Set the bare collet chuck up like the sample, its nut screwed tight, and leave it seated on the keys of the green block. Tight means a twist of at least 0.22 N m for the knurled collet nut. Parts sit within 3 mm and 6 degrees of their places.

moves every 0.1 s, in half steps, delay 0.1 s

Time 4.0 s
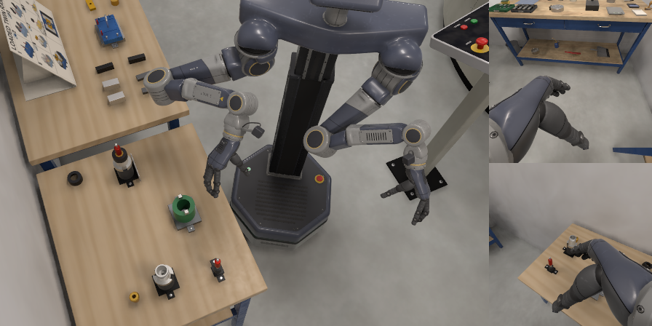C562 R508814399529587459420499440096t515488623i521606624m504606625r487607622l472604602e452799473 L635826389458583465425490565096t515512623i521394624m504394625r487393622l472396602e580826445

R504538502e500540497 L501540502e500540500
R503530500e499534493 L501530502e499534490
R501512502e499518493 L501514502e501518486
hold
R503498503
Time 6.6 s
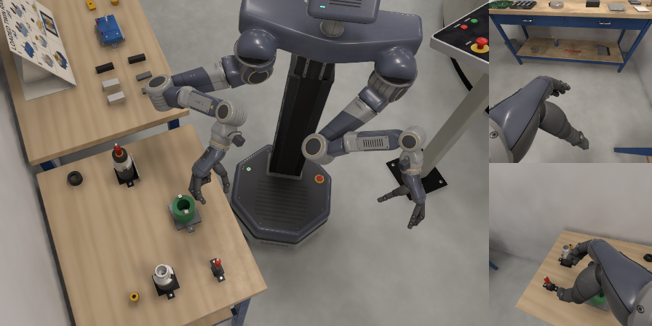C562 R491814386525578442409500459056t515511624i524581626m506582625r490540566l479539560e453811476 L636832389458583465425490565096t515512623i521394624m504394625r487393622l472396602e580833443

R432562447486520496500t500502500i500498500m500499500r500500501l500500499e516552526
R434566449486520496500i500501500r500500501e521550516
R436570449486518496500e525550511
R440572451485518497500e525546502
R442574452486520499500t500499500e528544492
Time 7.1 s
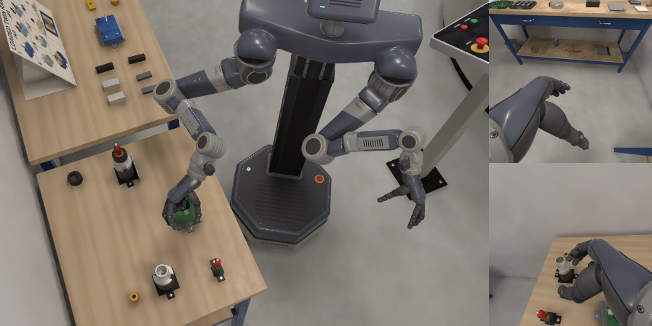C562 R472832371517568429403500476052t515514624i524581625m506580625r490540566l479539559e458823480 L636832389458583465425490565096t515512623i521394624m504394625r487393622l472396602e580833443

R446576451486520499500e531544484
R452572452483520499500e533540477
R467560460486520499500
R481542471489518499500
R494522487492510499500
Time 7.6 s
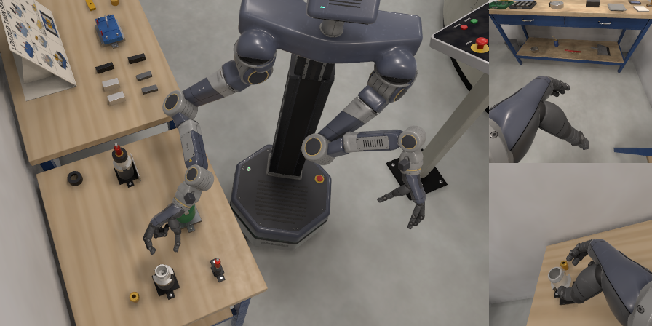C562 R458850358505559419400500494053t515513624i524581625m506581625r490540566l479539559e466833475 L635832389458583465425490565096t515512623i521394624m504394625r487393622l472396602e580833443

R500506497496504501500
hold
hold
hold
hold
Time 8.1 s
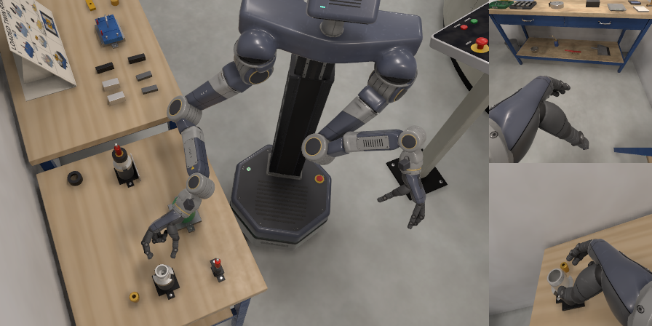C562 R458852356502556417400500498053t515513624i524581625m506581625r490540566l479539559e467834475 L636832389458583465425490565096t515512623i521394624m504394625r487393622l472396602e580833443

R504498502
R505496503
hold
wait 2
R502512490
R502526477
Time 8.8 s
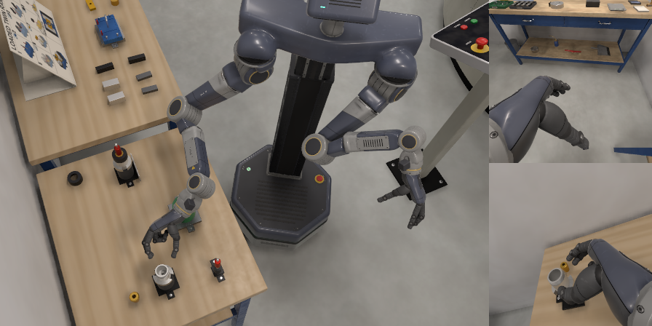C562 R458852356502556417400500498053t515513624i524581625m506581625r490540566l479539559e468835474 L636832389458583465425490565096t515512623i521394624m504394625r487393622l472396602e580833443

R504532468e507498471
R504530465e507494465
R502526462e509492461
R502518459t500504500i500496500m500496500e509490458
R502510462t500505500i500495500m500495500e508490460
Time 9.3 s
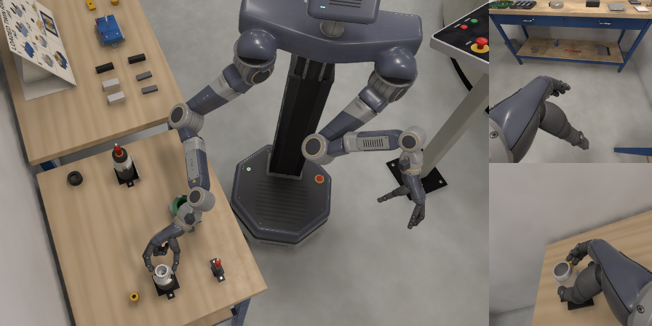C562 R458860346502556417400500498052t515513624i524581625m506580625r490540566l479539559e470833465 L636832389458583465425490565096t515512623i521394624m504394625r487393622l472396602e580833443

R503504469t500505500i500495500m500495500e507490465
R503500482t500504500i500495500m500495500
Rt500504500i500495500m500495500
Rt500504500i500495500m500495500
Rt500504500i500495500m500495500
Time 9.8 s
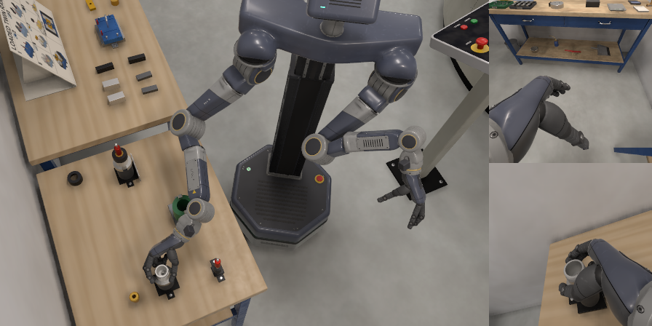C562 R458861341502556417400500498037t515520624i524572625m506572625r490540566l479539559e471832460 L636832389458583465425490565096t515512623i521394624m504394625r487393622l472396602e580833443

R503498500t500504500i500495500m500495500
Rt500504500i500495500m500495500
Rt500505500i500495500m500495500
Rt500505500i500495500m500500499
Rt500505500i500495500m500501499
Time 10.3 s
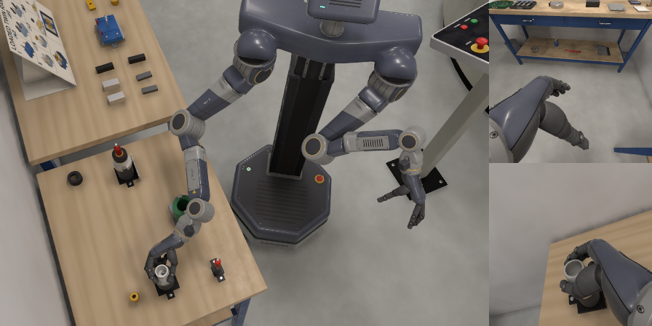C562 R458861341502556417400500498024t515527625i524564626m506566626r490540566l479539559e471832460 L635832389458583465425490565096t515512623i521394624m504394625r487393622l472396602e580833443

Rt499500500i500494500
Ri500494500
Rt500502500i500499500
Rt501517495i499494497m500493498r500500499l500501499
Rt503531489i497487494m500487495r500500497l501501498
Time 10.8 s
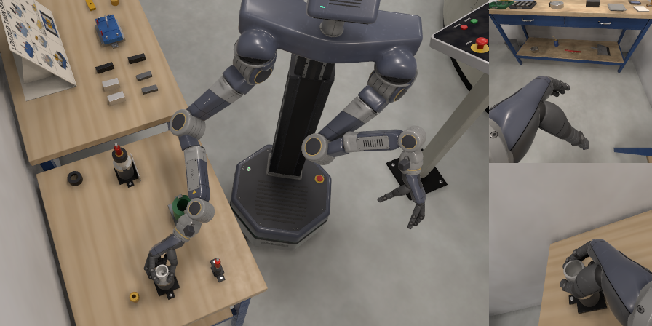C562 R458861341502556417400500498022t515527625i524560626m506568625r490540566l479539559e471832460 L636832389458583465425490565096t515512623i521394624m504394625r487393622l472396602e580833443

Rt504538482i497482492m499483492l501500497
Rt503532486i497486494m499485493r500500497l501500497
Rt503533485i497486495m499483493r500500497
Rr500501497l500500498
Rl500500498
Ri498486494r500501498l500501498
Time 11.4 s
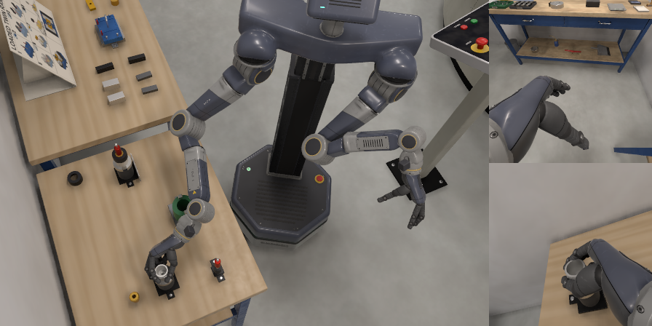C562 R458861340502556417400500498013t516533623i523557624m507565625r490542560l479539555e471832460 L636832389458583465425490565096t515512623i521394624m504394625r487393622l472396602e580833443

hold
Rr500501498l500501498
hold
hold
R501494504
Rt502530486i497488496m499485492l500501499
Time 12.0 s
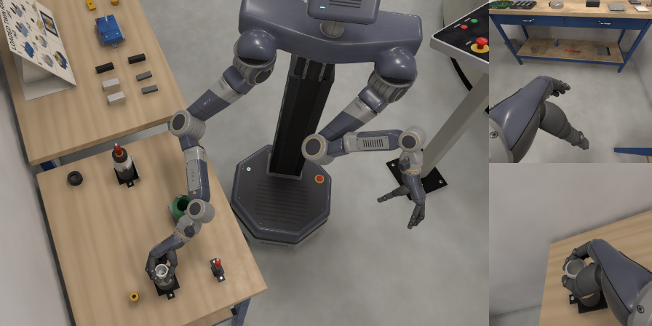C562 R458862340502556417400500498010t517534622i524555623m507564625r490545558l479541552e471832460 L636832389458583465425490565096t515512623i521394624m504394625r487393622l472396602e580833443

hold
hold
R501478504
R501458504t501527489i497489495m498487493
R501428504t502530487i496487495m498485493e482476497
R502410506m498485492e477466491
